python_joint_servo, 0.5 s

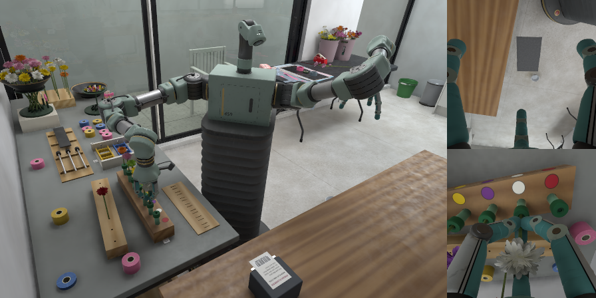R joints 80 48 -83 104 119 -110 86, 486 -258 136, 0 0 -100, 100 9 0, 0, tips 0 -8 147, 6 3 147, -8 4 146. L joints 119 29 46 124 11 120 64, 47 503 405, 0 0 -100, 0 -100 0, 142, tips 0 82 147, 71 -41 147, -71 -41 147. Torso joints 395. Base. Camera 1271 154 858, -85 -15 -51, -20 98 4
right.servo_j([1.390, 0.845, -1.457, 1.822, 2.068, -1.925, 1.501])
right.gripper.move(0.000)
right.move_thumb(0.000, -0.008, 0.147)
right.move_index(0.006, 0.003, 0.147)
right.move_middle(-0.008, 0.004, 0.146)
left.servo_j([2.081, 0.498, 0.798, 2.165, 0.200, 2.099, 1.113])
left.gripper.move(0.142)
left.move_thumb(0.000, 0.082, 0.147)
left.move_index(0.071, -0.041, 0.147)
left.move_middle(-0.071, -0.041, 0.147)
torso.move(0.395)
base.move(0.000, 0.000, 0.000)

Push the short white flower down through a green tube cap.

right.servo_j([1.387, 0.845, -1.458, 1.823, 2.066, -1.923, 1.501])
right.gripper.move(0.010)
right.move_thumb(0.000, -0.014, 0.147)
right.move_index(0.011, 0.006, 0.147)
right.move_middle(-0.013, 0.006, 0.146)
